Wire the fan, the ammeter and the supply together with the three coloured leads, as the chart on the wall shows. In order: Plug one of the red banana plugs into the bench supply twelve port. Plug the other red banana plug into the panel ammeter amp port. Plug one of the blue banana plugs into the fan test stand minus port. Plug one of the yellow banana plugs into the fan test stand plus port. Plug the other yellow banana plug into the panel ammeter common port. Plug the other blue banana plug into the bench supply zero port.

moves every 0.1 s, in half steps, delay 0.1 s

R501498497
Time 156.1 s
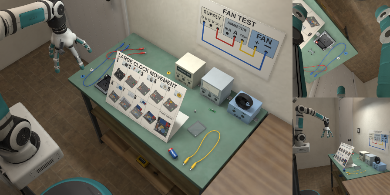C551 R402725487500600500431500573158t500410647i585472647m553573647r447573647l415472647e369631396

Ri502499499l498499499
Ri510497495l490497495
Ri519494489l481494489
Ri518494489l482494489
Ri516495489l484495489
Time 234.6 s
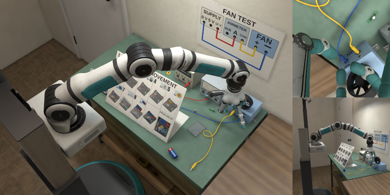C551 R578783450502600501583498555032t500476633i613463629m514520633r486519633l387463629e484681433

R473500460499566503500
R470502455500572500500
R466502452500576500500
R465502450501578502500
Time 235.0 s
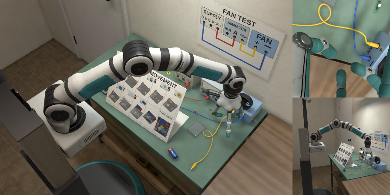C551 R572784440501600500600499506034t500475633i613463629m514520633r486520633l387463629e481675428

R465502450501578502500
R464504453500578500500
R463506451500578500500
R462508452500578500500
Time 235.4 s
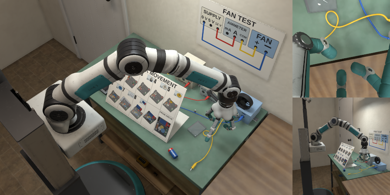C551 R565785430500600500587500451034t500475633i613463629m514520633r486520633l387463629e478669424

R463512454500578500500
R460516458500578500500
R458520459501578502500
R458520459500578500500
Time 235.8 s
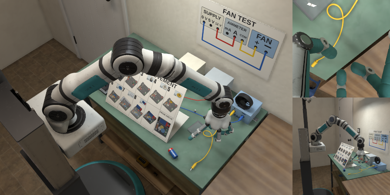C551 R557789421500600501545500411034t500475633i613463629m514520633r486520633l387463629e475665419

R458522459500578500500
R458522459500580500500
R458522459500580500500
R459522460500576500500
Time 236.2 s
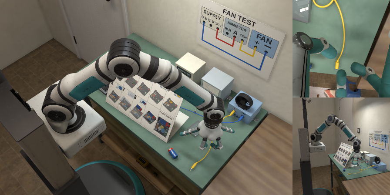C551 R549794412500600500488500401034t500475633i613463629m514520633r486520633l387463629e473662415

R460522462500572500500
R467518467500562500500
R473512474500550500500
R479508482500534500500
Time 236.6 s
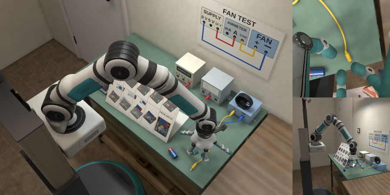C551 R542798404500600501445501417034t500475633i613463629m514520633r486520633l387463629e472661412

R486504489500522500500
R493502495
hold
R497498499498500501500
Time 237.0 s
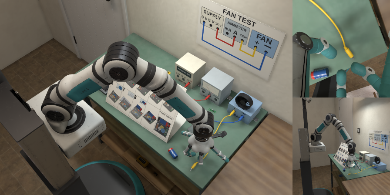C551 R541799403500600501437501423034t500475633i613463629m514520633r486520633l387463629e472661411

hold
R498498501500500500500
R498500501
R497510499
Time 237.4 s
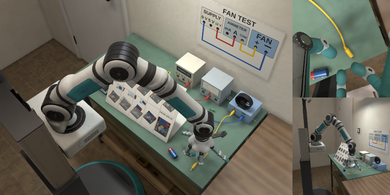C551 R541799403500600500436500423034t500475633i613463629m514520633r486520633l387463629e472661411

R497526499
R497550499
R496566500500498500500
R496564500
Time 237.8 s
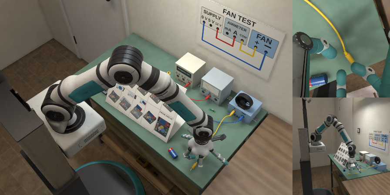C551 R540809403500600500437500422034t500475633i613463629m514520633r486520633l387463629e476667410

R498552501
R498536501
R497522499
R497510499
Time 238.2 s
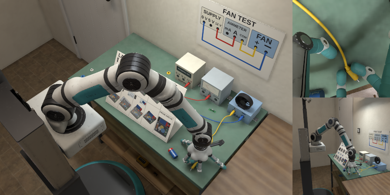C551 R540818403500600500437500422034t500475633i613463629m514520633r486520633l387463629e480673410

R497504499
Rm501500500
hold
Rt500503501m499497501r502497501
Rt500504501m498496501
Rt500504500r502496500
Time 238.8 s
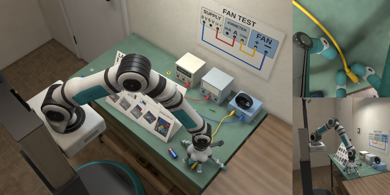C551 R540818403500600500437500422031t500477632i613463629m514519632r486519632l387463629e480673410

Rt500504500m497496500r503496500
R498504501t500504500m497496500r503496500
Rt500504501
Rt500504501m498497501r502497501
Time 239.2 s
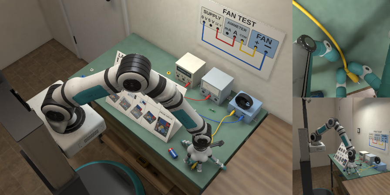C551 R541818403500600500437500422019t500483632i613463629m510514632r489514632l387463629e480673410

Rt500504501m497497501r503497501
Rt500504501m497497501r503497501
Rt500504500m497496500r503496500
Rt500501500m498498500r502498500
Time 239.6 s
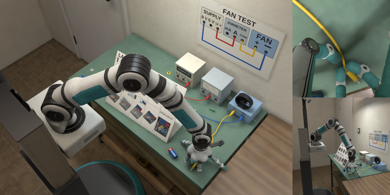C551 R540818403500600500437500422012t500488633i613463629m509511633r491511633l387463629e480673410

Rt500502498i499501501m497498498r503498498l501501501
Rt500503498i495502504m496498498r504498498l504502504
Ri493502506l507502506
R498500501i494502505l506502505
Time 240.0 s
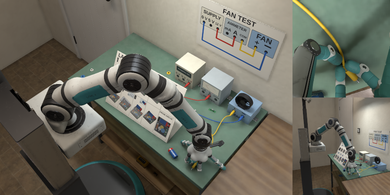C551 R540818403500600500437500422008t500490631i610464632m509510632r491510632l389464631e480673410

R498494501i494502505l506502505
R498488501i494502505l506502505
R497480499i494502505m496498498l506502505
R497472499i494502504
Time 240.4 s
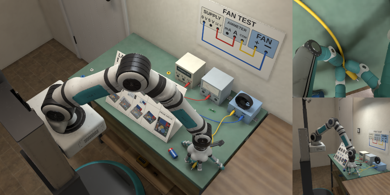C551 R540817403500600500437500422008t500491631i604466637m509509633r491509633l395466636e480672410

R496464500t500502499
R496460502i497501502
R498456501i496501502r504498498
R497466499i496501502
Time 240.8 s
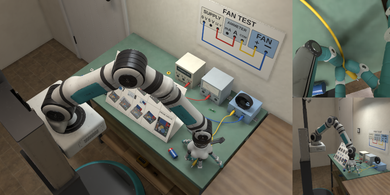C551 R540810403500600500437500422007t500492631i599468640m509509633r491509633l398467639e476667410

R497482499
Ri497501502
hold
hold
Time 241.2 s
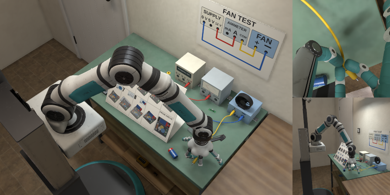C551 R540806403500600500437500422006t500492631i595469642m509509633r491509632l398467639e475666410

R500494500500494500500
R502486504500490500500
R507476505500482500500
R510470506500474500500
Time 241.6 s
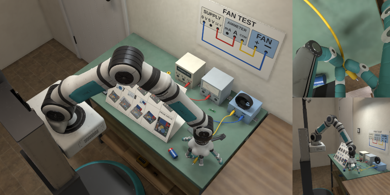C551 R541805403500600500441500419006t500492631i593470643m509509633r491509632l398467639e475665411

R514460509500466500500
R518452513500458500500
R525446518498448501500
R530442523497442499500
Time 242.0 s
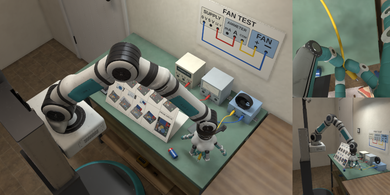C551 R546795406499600499471499404006t500492631i593470643m509509632r491509632l398467639e472662413

R535440529499438498500
R536444535500434500500
R539450541498434501500
R543454543497434499500
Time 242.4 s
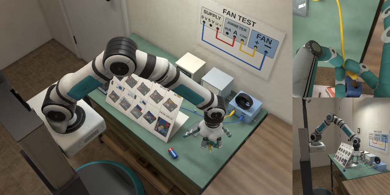C551 R553785412500600499512499401006t500492631i593470643m509509632r491509632l398467639e471660417

R544460549499432498500
R544468554499432498500
R539474558499434498500
R532480562499434498500
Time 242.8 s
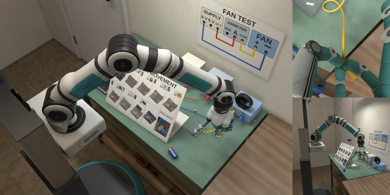C551 R563777423502600498559497419006t500492631i593470643m509509632r491509632l398467639e474663422

R522490565499434498500
R516496566499434498500
R508504568499434498500
R502512569499432498500
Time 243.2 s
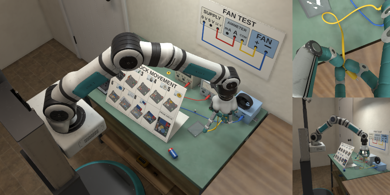C551 R568776439504600498592496462006t500492631i593470643m509509632r491509632l398467639e475666428

R493522569501432497500
R486530568501434497500
R479536563501434497500
R477540559501434497500
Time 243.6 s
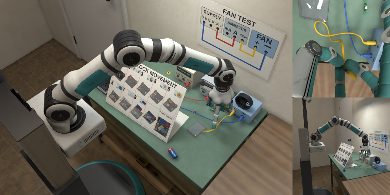C551 R566781452505600500600495505006t500492631i593470643m509509632r491508632l398467639e476668434

R475544551501436497500
R474550545501438497500
R475552538503446496500
R476556528503454496500
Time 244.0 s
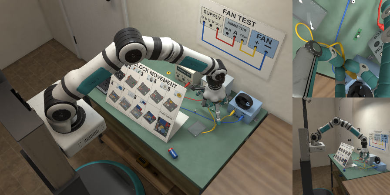C551 R561792463506600504587493550006t500492631i593470643m509509632r491508632l398467639e477671439

R483554524503462496500
R489552522503470496500
R494546519504480495500
R498540514504488495500
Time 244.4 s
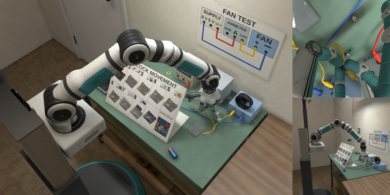C551 R558803469507599507571490570006t500492631i593470643m509509632r491508632l398467639e479676441

R504530512504494495500
R507522510
R506514508
R505510506502500499500
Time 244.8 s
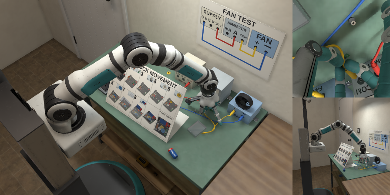C551 R560810471509599510568487573006t500492631i593470643m509509633r491508632l398467639e481680442

hold
hold
R498498501
hold
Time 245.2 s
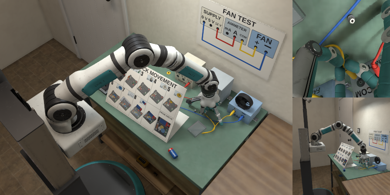C551 R560811472509599511567486572006t500492631i593470643m509509633r491508632l398467639e481681443

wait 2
R500496500498500501500
R504494503496500502500
R505494506495498503500
R505496506496498505500
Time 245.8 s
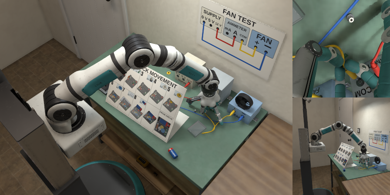C551 R561811473509599509567488573006t500492631i593470643m509509633r491508632l398467639e482682444

R505496506
R505496504
R505496504503500496500
R505498504505500493500
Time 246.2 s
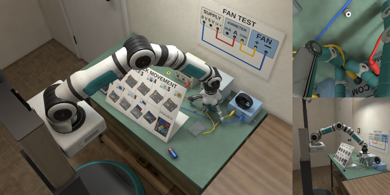C551 R562810474507599508567489573006t500492631i593470643m509508632r491508632l398467639e482684444

R505496504511500490500
R505496504512500489500
R505496504514500488500
R506496508512500489500
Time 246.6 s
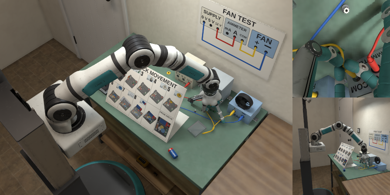C551 R563810475513598515566480572005t500492631i593470643m509507632r491507632l398467639e481681442

R506496508511500490500
R505496506507500492500
hold
R504496503503500496500
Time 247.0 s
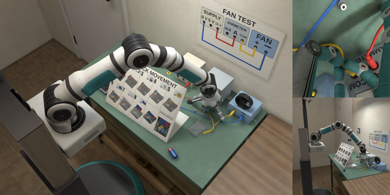C551 R564810476519596521565472571005t500491631i593470643m509506632r491506631l398467639e481680442

hold
R504496503
Rt500503498i501500499m495499498r505500498l499500499
R505496504503500496500t500508494i503499498m492496494r508496494l498499498
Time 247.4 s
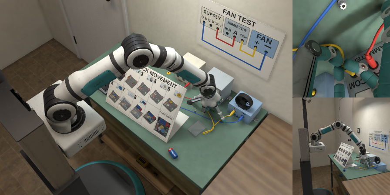C551 R564810476520596522564471571005t500491631i593470643m509506631r491506631l398467639e481680441

R505496504504500495500t500513489i502500499m489492490r511492490l499499499
R505494504508500494500t500514488i499500501m489491490r511492490l499500499
R507494505508500494500t500514488i496501502l499500499
R511494508504500495500r512492490l499500500
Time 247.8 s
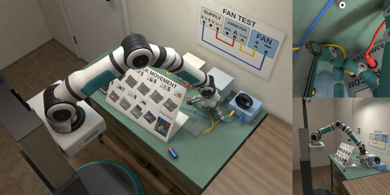C551 R564810477523594525563466570002t500492630i595469643m508505630r491504630l401468641e481679441

R514494513m490492490
R517492516i498501501
R520492517i498501501l500500499
R518492513l502501501
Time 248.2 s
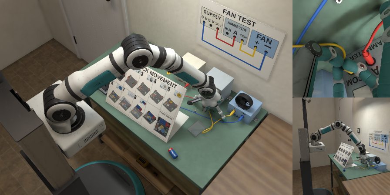C551 R565810478523594526563465569002t500492630i591470644m508504630r491503630l400468640e481680441

R519492515l504501502
R519492515l506502503
hold
Rl505501503
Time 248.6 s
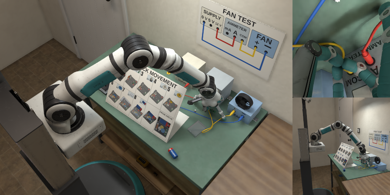C551 R566810478523594527563465569002t500491630i590471645m508503630r491502630l405469642e481680441

Rl505501502
Rm490494490
R515492512
R513494507
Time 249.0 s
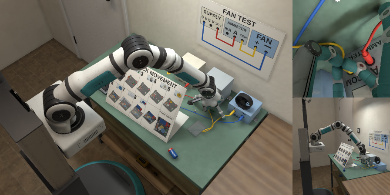C551 R566810478523594527563465569002t500491630i590471645m508503630r491502630l409471644e481680441

R505496502
R499496494
R495498491l501500501
R493500490m491492490r511493490
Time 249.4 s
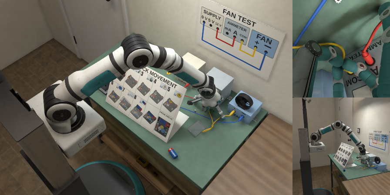C551 R565810478524593527563464569002t500493630i590471645m508505631r491504631l410471644e481679441

R493500490t500507492i506498497m494496493r506496493l495498498
Rt500495499i513496492m500505499r500505499l487496492
Rt500486502i518494489m505511501r496511501l487496492
R494498497t500484504i516495489m505512502r495512502l485495490
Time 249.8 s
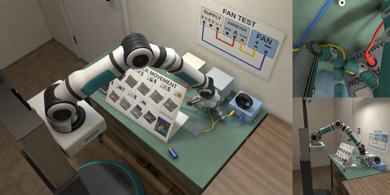C551 R565810477524593526563464569006t500492629i598468641m509508631r490508631l402468641e481678440

Rt500489503i511496491m504511502r496511502l487496490
Rt500496501i506498494r498505501
Rm501501501r500501501
Ri502499498m500499500r501499500l498499498
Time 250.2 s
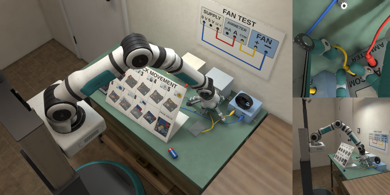C551 R564810476524593526563464569030t500478633i609464632m513519632r486519633l389464630e481678440

Ri502499498
hold
R497498499496500502500i504499496
R496496497496500505500
R492494493492500506500
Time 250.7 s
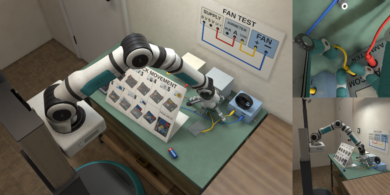C551 R564810476523594525563466570029t500478633i609464633m513518633r487518633l388463629e481678440

R490490489489498510500i503499498
R487478489487496514500
R488464486481496516500i503499497
R488446486480498517500
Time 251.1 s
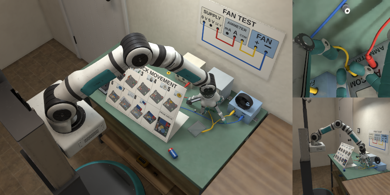C551 R562807474515597517564477573029t500478633i611464631m513518633r487518633l388463629e480677441

R489430488481498515500
R492414493484498513500
R495408498488500511500
R493422508491502509500
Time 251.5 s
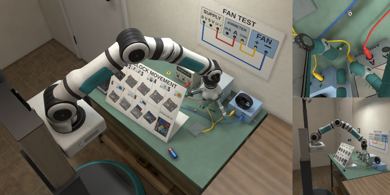C551 R560792472505600505565493576029t500478633i612463629m513518633r487518633l388463629e476671442

R487446518494502505500t500498500m501501500r499501500
R475468533497502504500m501502500r498502500
R460480545499504503500t500498500
R444484556498504501500
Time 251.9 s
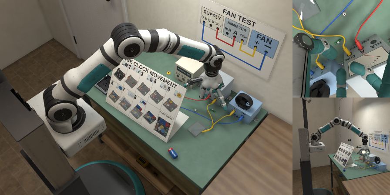C551 R556782477501600501566499575032t500476633i612463629m514519632r486519633l388463629e472667445

R433484566498502501500
R425484573
R422486575500502500500
R419488574
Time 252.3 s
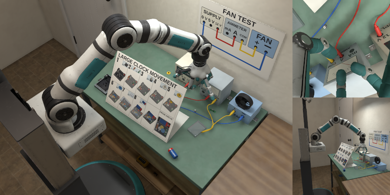C551 R542779491501600500567500574033t500475633i612463629m514520633r485520633l388463629e464661451

R419492574501502502500
R422496575
R422500576
R422504576
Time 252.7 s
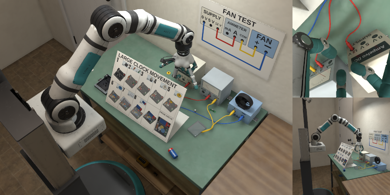C551 R525778507501600500568500573033t500475633i612463629m514520633r485520633l388463629e455658458

R422504576
R424504575
R424502575500502500500
R422504576
